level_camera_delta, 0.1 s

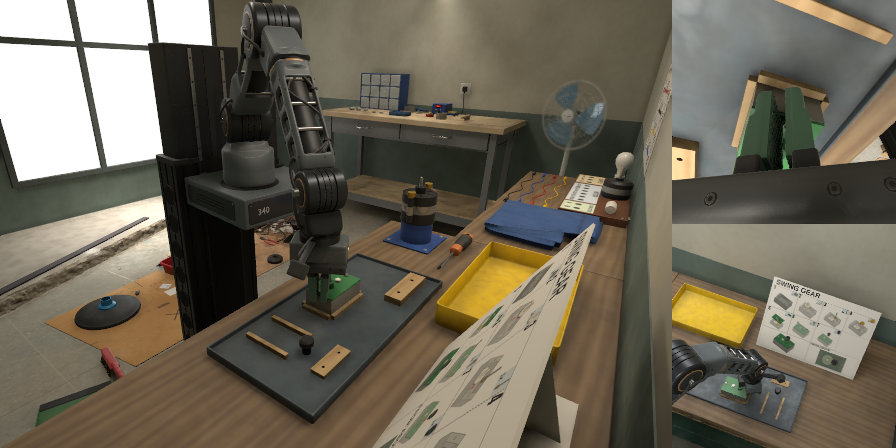R -21 372 606, 0 100 0, -99 0 11, 7. Base. Camera 432, 1 37 93, 100 -2 0

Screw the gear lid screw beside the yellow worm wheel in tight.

R494500503500556500493 B500500500
